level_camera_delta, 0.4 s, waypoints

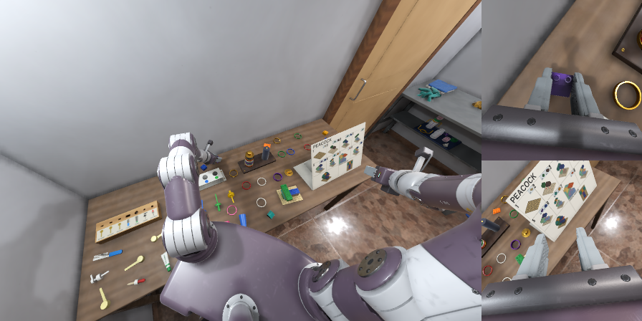R 482 483 305, 23 70 67, 94 0 -33, 43. L -153 842 644, 41 76 50, 76 2 -64, 30. Base. Camera 902, 0 80 59, 100 0 0

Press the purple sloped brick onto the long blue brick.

R500500499 L560431419500516499490 B500500500
